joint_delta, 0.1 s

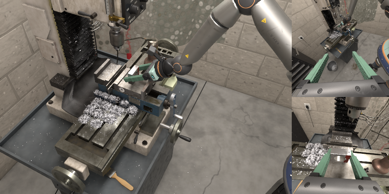R joints -32 134 -30 103 4 -33 -21, 442 -653 1064, 60 -60 -53, -70 -71 1, 54. L joints 72 34 -31 114 -79 83 -18, 389 28 1302, 13 -83 -55, -98 -1 -21, 80. Torso joints 443. Camera 631 92 1755, -22 -65 -73, -95 31 1

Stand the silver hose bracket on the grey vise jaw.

R490490507503495487500490 L500501501501500500500500
